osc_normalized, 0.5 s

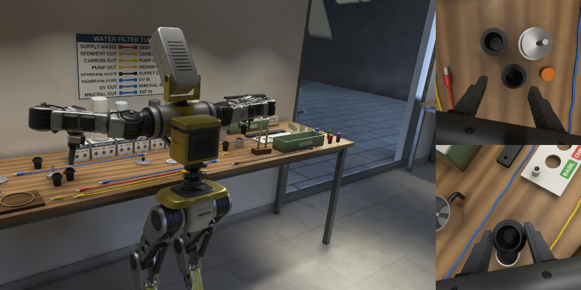R 417 -694 123, 34 -36 -87, -73 -69 0, 46. L 376 345 102, 5 16 -99, 96 -28 0, 61. Base. Camera -1235 821 727, 74 -59 -31, -61 -79 7

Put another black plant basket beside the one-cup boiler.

[-0.068, -0.213, -0.246, 0.000, 0.000, 0.000, 0.21, 0.000, 0.000, 0.000, 0.000, 0.000, 0.000, -0.10, 0.000, 0.000, 0.000]
